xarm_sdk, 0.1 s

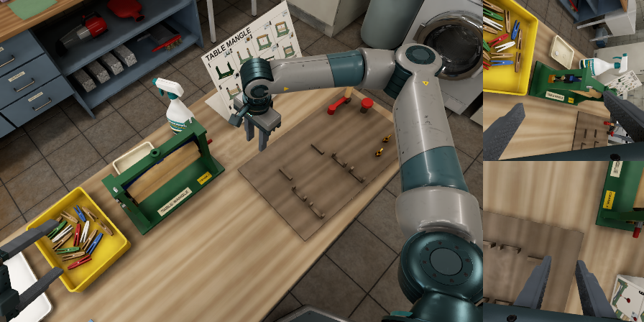R 466 -545 223, 0 0 -100, 89 -45 1, 40. L 797 -77 299, 1 -79 -62, 1 -62 79, 128. Base. Camera 313 -73 994, 20 -45 -87, -94 -34 -4
right.set_servo_cartesian([465.6, -545.4, 222.8, 179.7, 0.1, 63.4])
right.set_gripper_position(265)
left.set_servo_cartesian([797.2, -76.6, 298.8, 128.1, 0.1, 0.8])
left.set_gripper_position(850)
base.move(0.0, 0.0, 0.0)

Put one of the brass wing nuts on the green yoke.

right.set_servo_cartesian([404.5, -578.4, 198.5, 179.8, 0.0, 63.9])
left.set_servo_cartesian([797.2, -76.5, 299.0, 128.2, 0.1, 0.9])
base.move(0.1, 0.0, 0.0)
